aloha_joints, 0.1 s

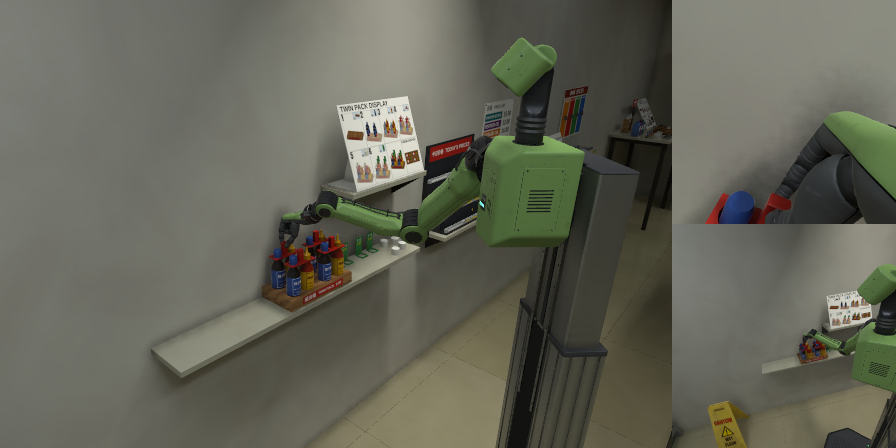R joints 24 29 83 -65 51, 632 -437 194, 31 -2 -95, 63 -74 22, 3, tips 15 35 124, 16 59 126, 7 45 63, -10 43 56. Torso joints 822. Base. Camera 559 1091 844, -6 -93 -36, -100 6 2
[0.426, 0.509, 1.456, -1.138, 0.884, 0.03, 0.015, 0.035, 0.124, 0.016, 0.059, 0.126, 0.007, 0.045, 0.063, -0.010, 0.043, 0.056, 0.822, 0.000, 0.000, 0.000]

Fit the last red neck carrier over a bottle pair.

[0.426, 0.509, 1.456, -1.138, 0.883, 0.00, 0.016, 0.040, 0.123, 0.016, 0.055, 0.124, 0.007, 0.045, 0.064, -0.010, 0.043, 0.056, 0.822, 0.000, 0.000, 0.000]
